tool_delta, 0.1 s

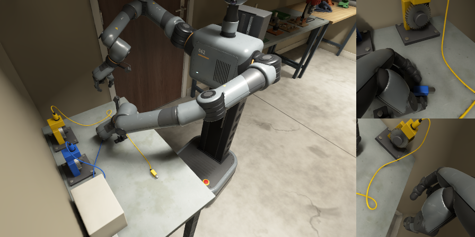R -336 619 862, -11 96 25, -87 3 -49, 19, tips 16 21 124, 26 71 125, 6 43 75, -13 40 67. L -303 750 687, -15 83 54, 82 -20 53, 16, tips 17 -24 124, 26 -69 125, 6 -44 75, -13 -40 67. Base. Camera 769, 3 69 72, 100 -5 0

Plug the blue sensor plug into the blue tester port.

R500500500500500500501t500500500i501500500m500500500r500500499 L497499504500500500501t500500500i500500500m500499499r500500499 B500500500
